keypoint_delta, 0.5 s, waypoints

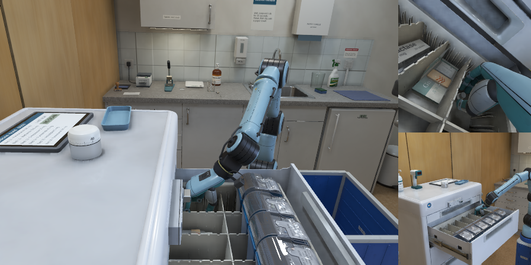R 18 586 713, 0 100 0, -100 0 -4, 24, tips 18 35 148, 28 77 149, 7 77 149, -12 48 79, -25 47 71. Camera 1515, 1 39 92, 100 -3 0

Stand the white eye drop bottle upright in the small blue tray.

R500501500490501500510501501t500505500i500495500m500494500r500500500l500500500
